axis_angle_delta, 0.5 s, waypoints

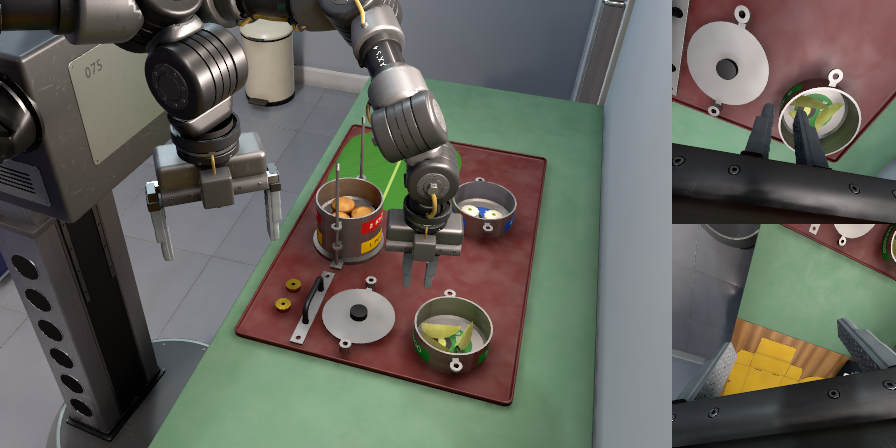R 441 -241 361, 0 0 -100, 76 65 0, 110. L 609 29 120, -1 0 -100, 95 31 -1, 22. Base. Camera 788 -718 867, -30 70 -64, 92 40 1

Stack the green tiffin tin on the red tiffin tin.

right position: 0.0 0.0 0.0
left position: 1.4 -3.3 -2.1; rotation: 0.03 -0.30 0.95 1.6
base: 0.0 0.0 0.0
